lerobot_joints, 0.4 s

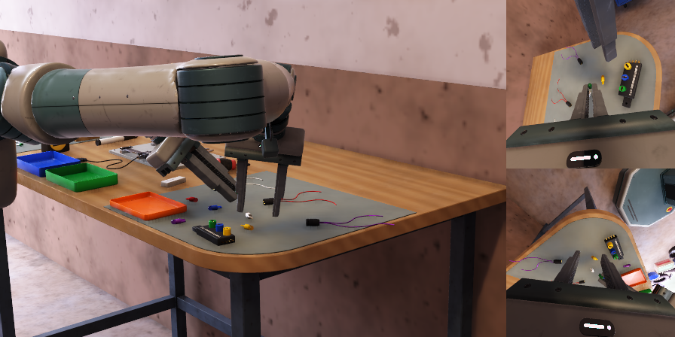R joints -23 97 21 130 102 -60 -2, 452 -368 908, 22 38 -90, -68 72 14, 52. L joints 76 -10 -84 114 -144 96 28, 477 -269 910, 56 -41 -72, -82 -20 -53, 9. Torso joints 614. Camera -520 -1438 1333, 65 72 -24, 74 -67 -3
{"right_j1.pos": -23.1, "right_j2.pos": 97.0, "right_j3.pos": 21.1, "right_j4.pos": 129.7, "right_j5.pos": 102.3, "right_j6.pos": -59.9, "right_j7.pos": -2.4, "right_grip.pos": 41, "left_j1.pos": 75.6, "left_j2.pos": -9.6, "left_j3.pos": -84.4, "left_j4.pos": 114.0, "left_j5.pos": -144.4, "left_j6.pos": 96.2, "left_j7.pos": 28.0, "left_grip.pos": 7, "t1.pos": 613.5}

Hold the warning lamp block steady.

{"right_j1.pos": -22.3, "right_j2.pos": 90.4, "right_j3.pos": 21.8, "right_j4.pos": 131.0, "right_j5.pos": 107.9, "right_j6.pos": -64.2, "right_j7.pos": -32.3, "right_grip.pos": 41, "left_j1.pos": 77.6, "left_j2.pos": -12.3, "left_j3.pos": -86.2, "left_j4.pos": 115.4, "left_j5.pos": -141.6, "left_j6.pos": 101.0, "left_j7.pos": 72.5, "left_grip.pos": 0, "t1.pos": 613.4}
